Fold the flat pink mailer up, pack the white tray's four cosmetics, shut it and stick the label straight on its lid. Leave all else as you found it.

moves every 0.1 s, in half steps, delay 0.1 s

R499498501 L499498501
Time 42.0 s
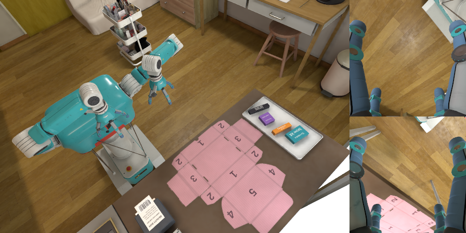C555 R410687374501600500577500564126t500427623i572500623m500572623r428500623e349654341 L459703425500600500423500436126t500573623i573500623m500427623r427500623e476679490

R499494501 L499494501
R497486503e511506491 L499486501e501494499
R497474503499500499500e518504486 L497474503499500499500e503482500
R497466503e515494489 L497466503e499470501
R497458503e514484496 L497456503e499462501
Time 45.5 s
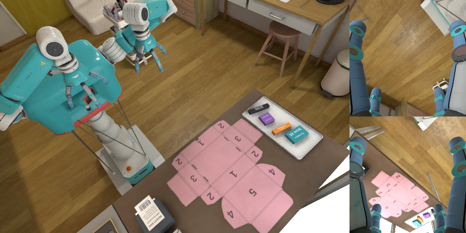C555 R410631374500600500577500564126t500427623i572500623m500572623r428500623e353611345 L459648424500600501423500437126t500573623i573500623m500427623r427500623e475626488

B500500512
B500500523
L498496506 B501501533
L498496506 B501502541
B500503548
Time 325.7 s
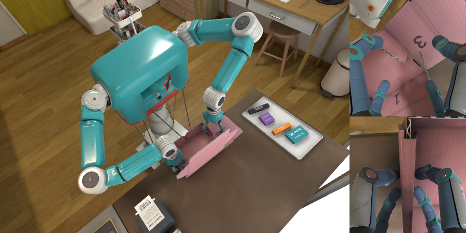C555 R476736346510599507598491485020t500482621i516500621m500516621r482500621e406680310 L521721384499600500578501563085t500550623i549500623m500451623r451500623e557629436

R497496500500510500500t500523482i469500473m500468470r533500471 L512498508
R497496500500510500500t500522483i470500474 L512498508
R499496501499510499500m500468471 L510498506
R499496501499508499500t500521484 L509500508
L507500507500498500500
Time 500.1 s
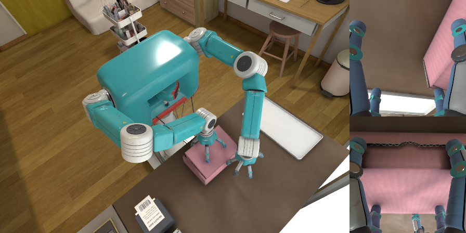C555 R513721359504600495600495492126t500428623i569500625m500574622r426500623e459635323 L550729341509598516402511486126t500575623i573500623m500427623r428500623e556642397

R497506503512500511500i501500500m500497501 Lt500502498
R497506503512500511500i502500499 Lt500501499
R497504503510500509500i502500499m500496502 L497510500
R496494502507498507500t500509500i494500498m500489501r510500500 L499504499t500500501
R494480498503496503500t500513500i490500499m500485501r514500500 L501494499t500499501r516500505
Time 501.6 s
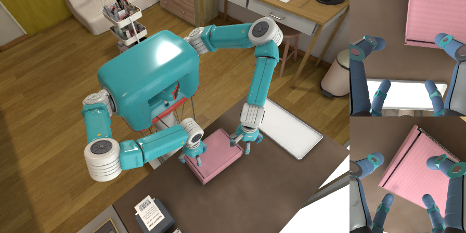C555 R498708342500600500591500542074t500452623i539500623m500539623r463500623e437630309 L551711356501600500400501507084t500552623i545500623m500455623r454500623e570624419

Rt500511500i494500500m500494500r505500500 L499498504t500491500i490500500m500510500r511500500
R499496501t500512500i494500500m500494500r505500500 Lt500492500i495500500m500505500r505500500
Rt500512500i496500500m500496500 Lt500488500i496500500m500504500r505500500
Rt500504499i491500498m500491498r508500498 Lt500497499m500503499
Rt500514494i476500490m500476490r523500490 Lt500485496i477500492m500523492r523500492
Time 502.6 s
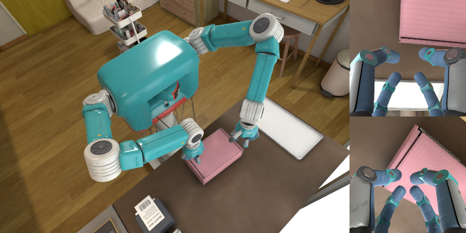C555 R498708342500600500590500543020t500480620i513500619m500513619r487500619e437631309 L551710357500600500400500508038t500529622i523500621m500477621r477500621e571623421

B499500500
B491500500
Ri501500500 B476500500
B462500500
B453500500
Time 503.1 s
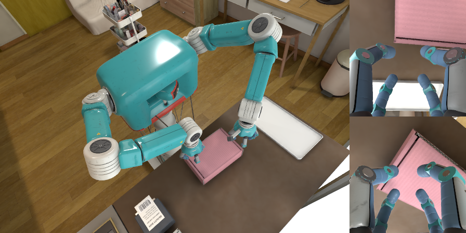C555 R495708345500600501590500543039t500474623i526500623m500526623r474500623e434631313 L548711361499600501400499508049t500532623i531500623m500469623r469500623e567623425

B451500500
B455500500
B465500500
B480500500
hold
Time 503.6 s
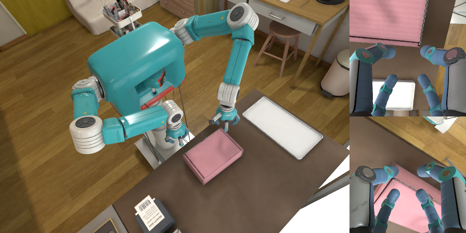C555 R480708365500600500590500543039t500474623i526500623m500526623r474500623e420631332 L533710380500600500400500508049t500532623i531500623m500469623r469500623e553623443

hold
hold
hold
hold
hold
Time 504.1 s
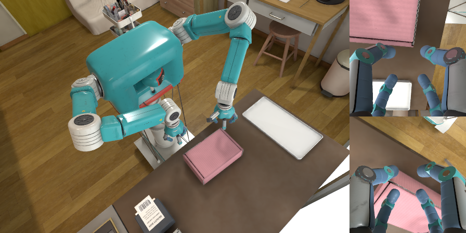C555 R479708366500600500590500543039t500474623i526500623m500526623r474500623e418631333 L532710381500600500400500508049t500532623i531500623m500469623r469500623e552623444

R492496488497492500500
R480494471492482501500
R464492450487468499500
R455490430482458500500
R447490418479450500500
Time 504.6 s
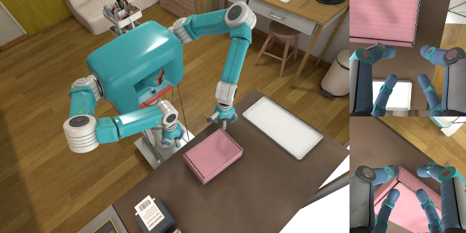C555 R475707359500600494584503554039t500474623i526500623m500526623r474500623e413630331 L532710381500600500400500508049t500532623i531500623m500469623r469500623e552623444

R443490414477446501500e423488485
R441490413476446500500e416488489
R444488413476446500500e409494491
R442488411477444501500e406504494
R441490413477444501500e401504500
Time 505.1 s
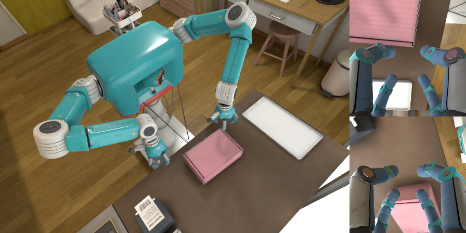C555 R461705335509596475549518586039t500474623i526500623m500526623r474500623e391628327 L532710381500600500400500508049t500532623i531500623m500469623r469500623e552623444

R441490413476446500500
R443490414476446500500
R446494420473444503500
R448500432469444505500
R458512460459444509500
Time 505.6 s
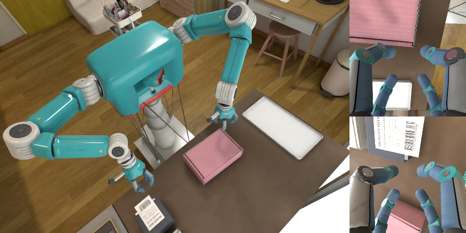C555 R445703308526588460496542591039t500474623i526500623m500526623r474500623e360632330 L532710381500600500400500508049t500532623i531500623m500469623r469500623e552623444

R468524485448444513500
R476534506440444516500
R480538517434444517500
R484540521433446518500
R487544521432446520500
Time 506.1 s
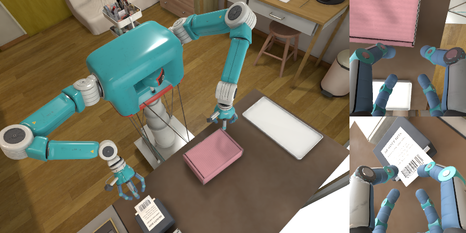C555 R437711306542565437450575544039t500474623i526500623m500526623r474500623e353641331 L532710381500600500400500508049t500532623i531500623m500469623r469500623e552623444

R491546516432452522500e514552481
R492550512435458522500e530558478
R499540507449470519500
R500526503464482513500
R501512501481492507500
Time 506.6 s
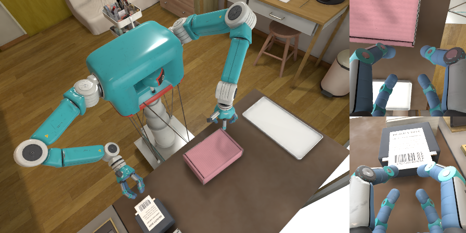C555 R436723309557539428431570483039t500474623i526500623m500526623r474500623e357652327 L532710381500600500400500508049t500532623i531500623m500469623r469500623e552623444

hold
hold
hold
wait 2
R497496500
hold
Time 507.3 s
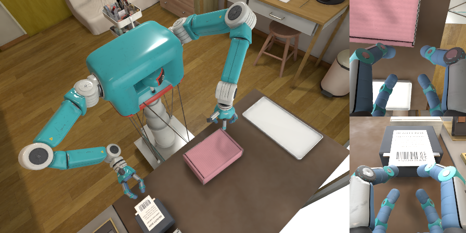C555 R436725309559534426430567475039t500474623i526500623m500526623r474500623e359655326 L532710381500600500400500508049t500532623i531500623m500469623r469500623e552623444

R499496501
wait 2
R501498493500498500500
R503498487
R509500478500498500500
R512500471500498500500
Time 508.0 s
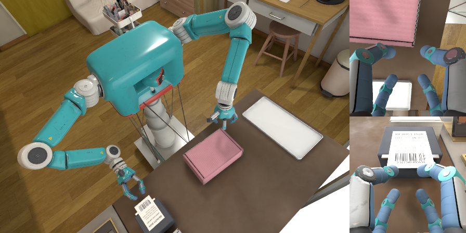C555 R436725307559534427430567474039t500474623i526500623m500526623r474500623e358654326 L532710381500600500400500508049t500532623i531500623m500469623r469500623e552623444

R518500468
R521498470500498500500
R519496479
R512496487
hold
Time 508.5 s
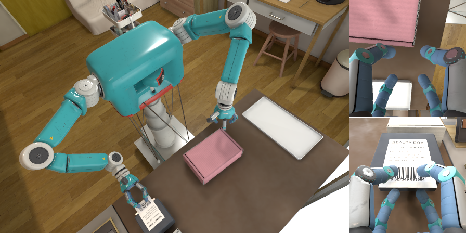C555 R442725299560534428430567473039t500474623i526500623m500526623r474500623e361654325 L532710381500600500400500508049t500532623i531500623m500469623r469500623e552623444

hold
Rt500505500i496500500m500496500r504500500
Ri495500500m500495500r505500500
Rt500505500r505500500
Rt500505500i495500500m500495500r505500500
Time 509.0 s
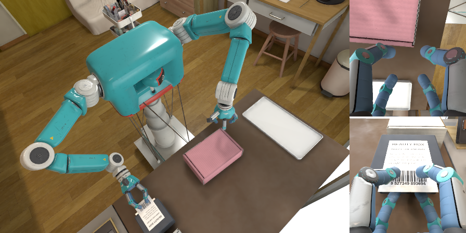C555 R442725299560534428430567473032t500478623i523500623m500523623r477500623e361654325 L532710381500600500400500508049t500532623i531500623m500469623r469500623e552623444

Rt500505500i495500500m500495500r505500500
Rt500505500i495500500m500495500r505500500
Rt500505500i495500500m500495500r505500500
Rt500505500i495500500m500495500r505500500
Rt500505500i495500500m500495500r506500500
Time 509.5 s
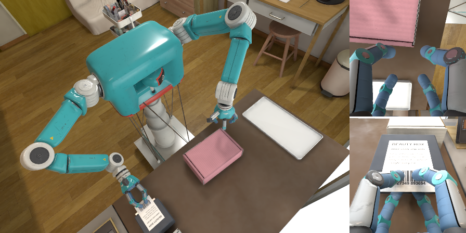C555 R442725299560534428430567473017t500486623i516500623m500516623r484500623e361654325 L532710381500600500400500508049t500532623i531500623m500469623r469500623e552623444

Rt500506500i495500500m500495500r506500500
Rt500500499i495500500m500495500r506500500
Rt500499499i494500500m500495500r506500500
Ri498500500m500494500r506500500
Ri499500499m500494500r506500499
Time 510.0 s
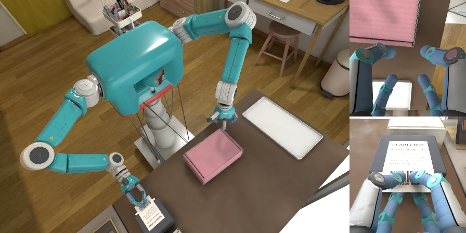C555 R442725299560534428430567473009t500487623i512500624m500510624r492500624e361654325 L532710381500600500400500508049t500532623i531500623m500469623r469500623e552623444

Rm500494500r505500499
Rt500502499i494500497m500496497r505500497
Rt500506497i487500494m500490493r511500493
Rt500510495i481500490m500485489r517500489
Rt500510495i480500489m500483489r518500488
R499496501m500484490
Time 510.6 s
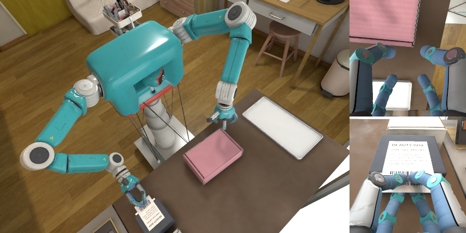C555 R442725299560534428430566473003t500491621i511500624m500507623r494500623e361654325 L532710381500600500400500508049t500532623i531500623m500469623r469500623e552623444

R499492501
R497484503
R496474504
R495462506i485500491
R496452507t500504497i488500493m500487492r515500491
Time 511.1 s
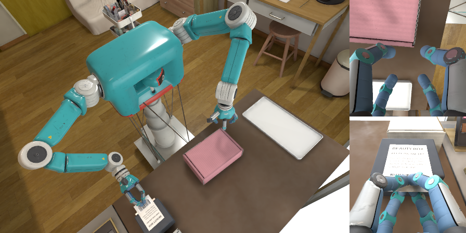C555 R442722299560534428430566473001t500492621i507500623m500506623r494500623e360652326 L532710381500600500400500508049t500532623i531500623m500469623r469500623e552623444

R499450504t500503499i490500495m500489494r512500493
R497452503
R497460503
R497472503t500503498e493482507
R497486503
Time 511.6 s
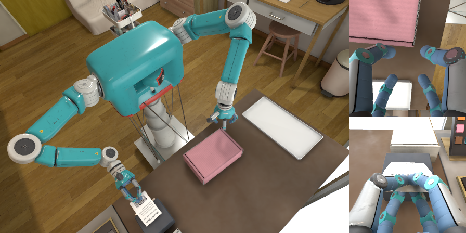C555 R441710300560534428430566473001t500492621i508500623m500507623r494500623e354645329 L532710381500600500400500508049t500532623i531500623m500469623r469500623e552623444

hold
hold
R510498509 L503496487500502500500
R527498521500502500500 L510496471499504499500
R545498537t500504498i490499494 L518498447499506499500
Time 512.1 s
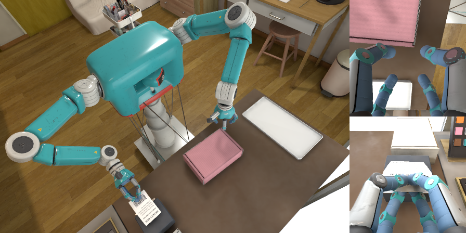C555 R442709302560534428430566473001t500492621i508500623m500507623r494500623e357644328 L533710379500600500400500509049t500532623i531500623m500469623r469500623e551625442

R561498552500502500500i490499494 L525498426497510497500
R572498561500504500500i490498494 L528496418497510497500
R578498566i490498495 L526496419497510497500
R578498566500502500500i490498495e622522483 L520496438497508497500e468528455
R578498566499504499500i491498495 L512494462497504497500e477516469
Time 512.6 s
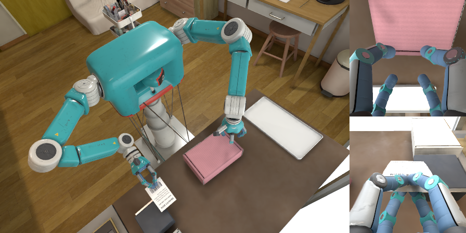C555 R460709317558535427429566475001t500492621i508500623m500507623r494500623e384649321 L539711359501600498402501517049t500532623i531500623m500469623r469500623e545634430

R579496568i490498494 L506494481
R578500566500504500500i490498494
R578500566i490498495
R578498566500502500500i491498495
R578496566500502500500i491497495
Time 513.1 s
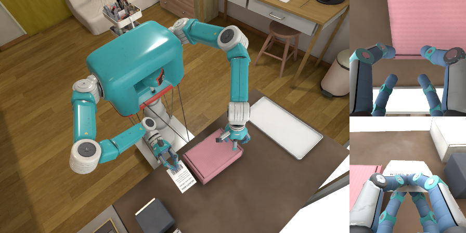C555 R482710335556534425429567478001t500492621i508500623m500507623r494500623e415657326 L540710356502600497402502518049t500532623i531500623m500469623r469500623e543636428

R578498566500502500500t499504498i490497495
R578498566500502500500t499504498i490497495
R578498566499504499500t499504498i490497495 L499496501500502500500
R575498564i490497494
R567498557500502500500i491497494
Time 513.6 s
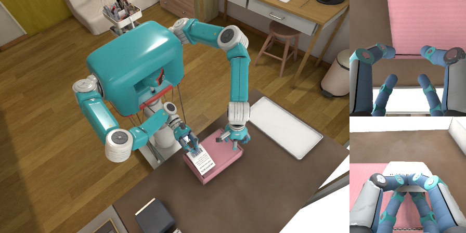C555 R503710353553534423428567480001t500492621i508500623m500507623r494500623e438664341 L540710356502600497402502519049t500532623i531500623m500469623r469500623e543636428

R548496543t499504497i491497494
R531496528t499504498i491497495
R515498513500500500500t499504497i491497495
Rt499504498i491497495
R499496501t499504497i491497495
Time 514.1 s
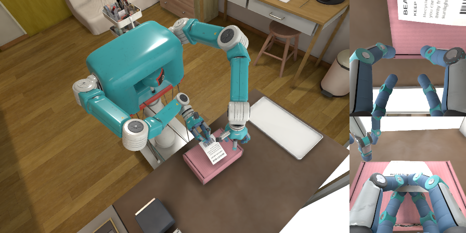C555 R513710361552535422428566481001t500492621i508500623m500507623r494500623e445665348 L540710356502600497402502519049t500532623i531500623m500469623r469500623e543636428

Rt499504498i491497495
Ri491497495
Rt499504498i491496496
Rt499504497i491496495
Rt499504497i491496495 L497496503
Rt499504497i491496495
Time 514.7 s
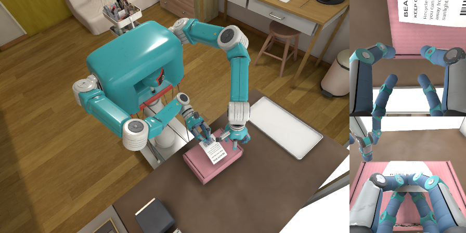C555 R513710361553534422428566481001t500492620i508500623m500507623r494500623e445665348 L540710356502600497402502519049t500532623i531500623m500469623r469500623e543636428

Rt499505498i492496496
Rt499505498i492496495
Rt499505498i492496496
R497500503t499505497i492496495 L491498498
R498502506t499505497i492496495 L477502490500498500500
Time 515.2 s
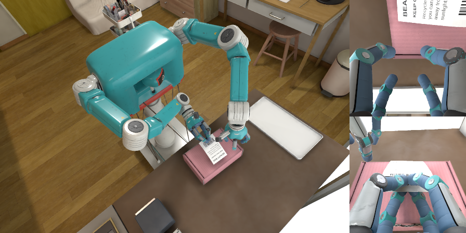C555 R513710361553534422428566481001t500492621i508500623m500507623r494500623e445665348 L540710356502600497402502519049t500532623i531500623m500469623r469500623e543635428

R495506509t499505497i492496495 L455508479
R494510510t499505497i492496496 L432514469
R494516510t499505497i492496496 L427518467499498499500
R495522509500502500500t499505497i492496496 L439520472
R498524506t499505497i492496496 L458522481500498500500e465514477
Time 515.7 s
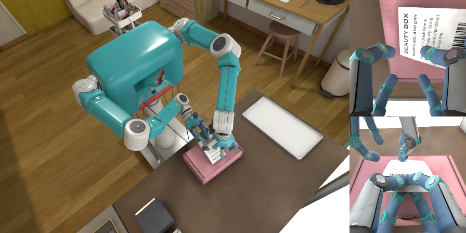C555 R512714363552534422428566481001t500492621i508500623m500507623r494500623e446667349 L526714349502600497402503518049t500532623i531500623m500469623r469500623e536639421

R497524503t499505497i492496496 L475526492e478516483
R499520501t499505497i492496496 L487526497
R500514500t499505497i492496496 L494528500
R501508499t499505497i492496496 L497526500
R501504499t499505497i492496496 L497528500
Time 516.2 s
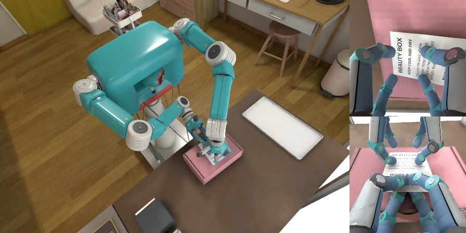C555 R512720363552535422427566481001t500492621i508500623m500507623r494500623e446672350 L521722347502600497401502517049t500532623i531500623m500469623r469500623e531644417

R500502500t499505497i492496496 L499524501
Rt499506497i492495496m500488493r514500492 L500520503
R500494500499500499500t499503498i496498498m500494497r507500496 L501518501
Rt500501500i499500500m500499500r501500500
R501494501t500499500i501500500m500501500r499500500 Lr499500501
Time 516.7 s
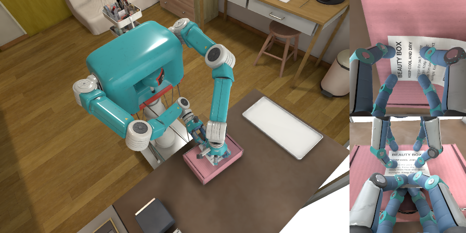C555 R512721363552535422427566481002t500491621i509500623m500507623r493500624e446672350 L520725346501600497401501517048t500531623i531500623m500469623r469500623e530647416

Rt500498499i502500499m500502499r498500499
Rt500499499m500501499r499500499
Ri501500499 L500514503
Rt500501499 Lt500502501
hold
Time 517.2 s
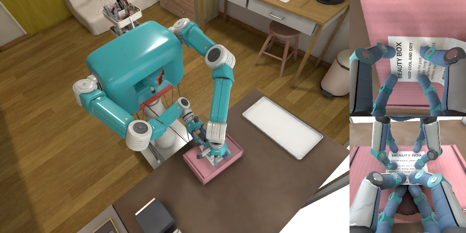C555 R512721362552534422427566481010t500488622i511500623m500511624r489500624e446672350 L520725346501600497401502517048t500531623i531500623m500469623r469500623e530647416

R499494501t500502499r503500498 Li501500500
R499492501r504500498
R499490501t500502499m500497498
R499488501m500496498r505500498 Lt500503502r499500502
R499490501t500495500i506500500m500504498r496500497 Li501500501
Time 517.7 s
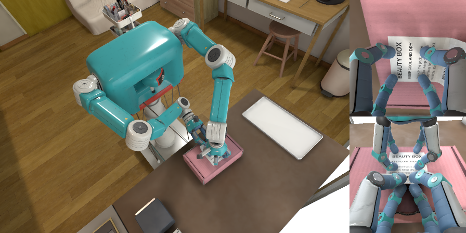C555 R512720363552534422427566481010t500488621i512500623m500512624r488500625e446672350 L520725346501600497401502517048t500531623i531500623m500469623r469500623e530647416

Rt500493501i507500500m500505498 Lr498500502
Rt500492501i507500500m500506498r496500497
Rt500496501i503500500r497500497 Lr498500501
Rt500501501m500502501r498500498
Ri499500500m500500501r499500500 Lt500504501
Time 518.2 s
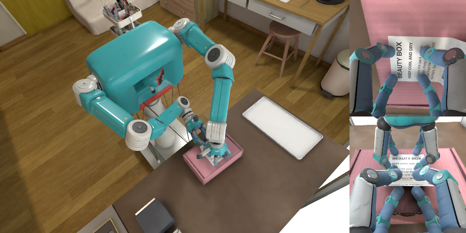C555 R512719363552534422428567481024t500481622i518500623m500517622r483500621e446671350 L520725346501600497401502517048t500530624i532500623m500469623r469500623e530647416

Rr500500502
hold
Li500500499
hold
Lr497500500
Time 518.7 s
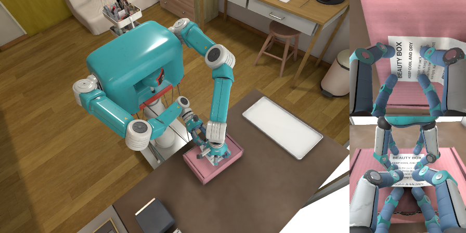C555 R512719363552534422428566481021t500483623i517500623m500517623r483500623e446671350 L520725346501600497401502517048t500531623i531500623m500469623r469500623e530647416

R500500500 Lt500505500
hold
Li500500501r497500501
hold
Lt500499500i496500499m500504499r503500500
Lt500493499i490500497m500511497r510500498
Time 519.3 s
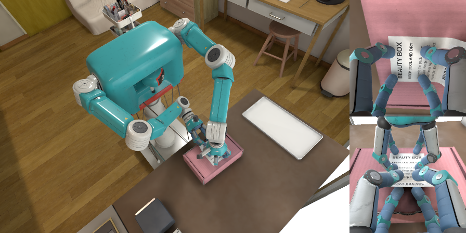C555 R512719363552534422428566481021t500483623i517500623m500517623r483500623e446671350 L520725346501600497401502517049t500532622i531500623m500469623r469500622e530647416

R496496507 Lt500488497i483500495m500517494r517500495
R490494515 Lt500488497i485500495m500515495r517500495
R480490525 Lt500495499i494500499m500505499r507500498
R468486530501500501500t500495500i504500500m500505500r495500500 Lt500512504i513500504m500486505r487500504
R452480521504500504500t500487500i513500500m500513500r487500500 Lt500516505
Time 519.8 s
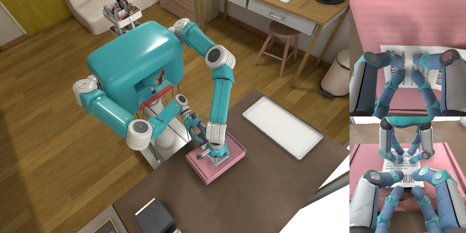C555 R507718368552535422427566481022t500482623i518500623m500518623r482500623e447672351 L520726346501600497401502517024t500520619i518500619m500482619r482500619e530647416

R463482505504500504500t500479500i521500500m500521500r479500500 Lt500518506i514500504m500486504r486500504
R486492498t500475500i526500500m500526500r474500500 Lt500516505i511500503m500489503r489500503
Rt500473500i529500500m500528500r471500500 Li509500502m500491501r491500502
R500498500t500472500i529500500m500529500r471500500 L500498500500500500500t500513503m500492501r492500502
Rt500472500i530500500m500530500r470500500 Lt500513502i505500501
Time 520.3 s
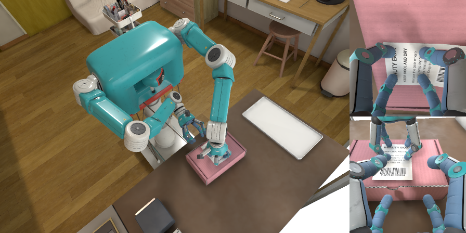C555 R503716368551537423426565482082t500451624i547500624m500547623r453500623e445670348 L521725346501600497401502517050t500531623i532500623m500468623r469500623e531647416

Rt500482500 Li501500500m500501500r499500500
Rt500490499i512500499 Lt500504500i497500499m500504499r503500499
Lt500502500i496500499
Lt500500501m500503500
Lt500498500m500501500
